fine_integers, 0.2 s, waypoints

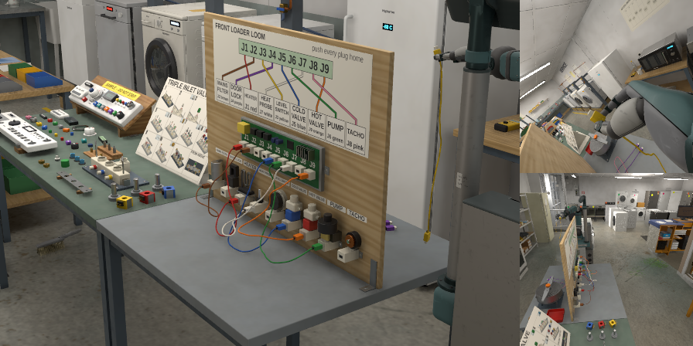R 225 506 611, -27 95 -18, 96 26 -5, 5, tips 16 32 124, 16 60 125, 7 45 63. Base. Camera -1323 -814 995, 56 76 -33, 80 -59 -1
22477,50591,61112,-11449,-14401,-8965,477,1630,3239,12411,1618,5970,12546,654,4463,6312,0,0,0

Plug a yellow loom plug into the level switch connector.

22513,50616,61096,-11420,-14477,-8900,0,1827,4754,11906,1776,4505,12050,650,4470,6311,-13260,1080,-1697
